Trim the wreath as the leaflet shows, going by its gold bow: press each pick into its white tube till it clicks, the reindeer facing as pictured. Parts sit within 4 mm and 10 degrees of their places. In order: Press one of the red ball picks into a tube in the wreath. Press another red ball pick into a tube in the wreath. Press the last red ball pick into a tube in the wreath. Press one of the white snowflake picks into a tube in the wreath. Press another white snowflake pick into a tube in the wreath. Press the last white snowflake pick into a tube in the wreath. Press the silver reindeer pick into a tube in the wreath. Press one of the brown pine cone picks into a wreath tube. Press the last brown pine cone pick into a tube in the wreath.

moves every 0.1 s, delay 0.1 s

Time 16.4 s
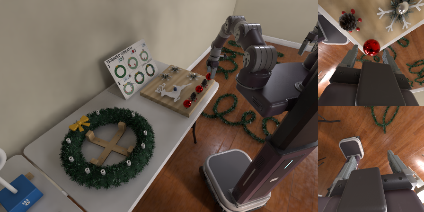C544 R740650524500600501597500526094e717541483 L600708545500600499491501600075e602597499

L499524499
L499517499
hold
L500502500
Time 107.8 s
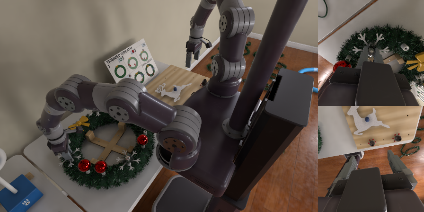C544 R552650495500600501557500582094e561542448 L396696368500600499473501596020e442589353

hold
L501502499
L501498499
L501496499
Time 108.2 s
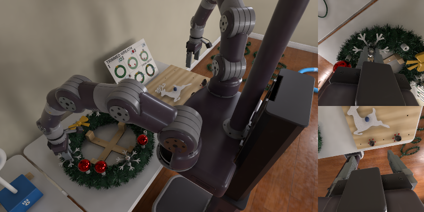C544 R552650495500600501557500582094e561542448 L396696368500600499473501596020e442590353

L501493499
hold
hold
hold
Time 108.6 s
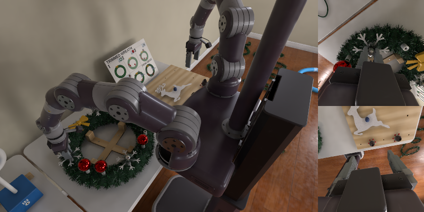C544 R551650495500600501557500582094e561542448 L396695369500600499473501596020e442588353

hold
L500501499
L500504499500500500514
hold
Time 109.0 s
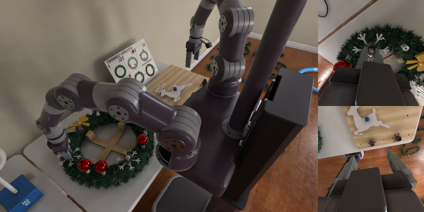C544 R551650495500600501557500582094e561542448 L396696368500600499473501596020e442588353

L501501499
hold
L501498500
L502490501
L503481503
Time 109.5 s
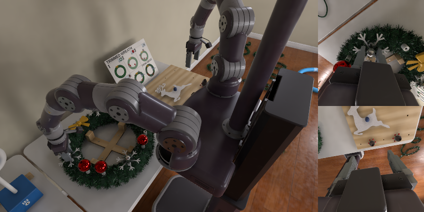C544 R551650495500600501557500582094e561542448 L396696368500600499472501596034e442589353

L507477511
L512480519501500500509
L517493527
L518506530
